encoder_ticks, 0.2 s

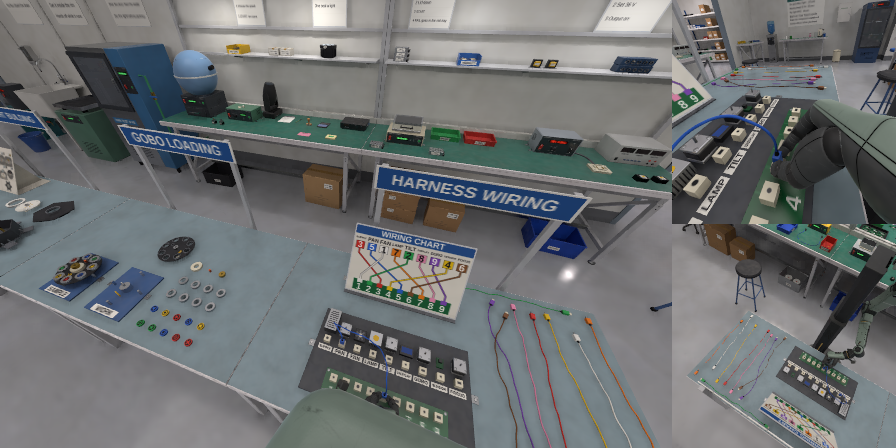R joints 75 -32 111 -55 -63 136, -11 -300 842, -2 -64 -77, -100 -2 5, 1, tips 21 42 149, 21 70 150, 9 54 76, -14 51 68. Torso joints 753. Base. Head -68 42. Camera 61 -76 1740, 27 -69 -67, -93 -37 0
2903,1682,3312,1420,1329,3594,1,21,42,149,21,70,150,9,54,76,-14,51,68,753,0,0,2048,1269,2527

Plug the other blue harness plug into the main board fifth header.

2908,1690,3288,1417,1338,3602,0,23,72,137,27,43,139,9,54,76,-13,51,68,753,0,0,2048,1270,2527
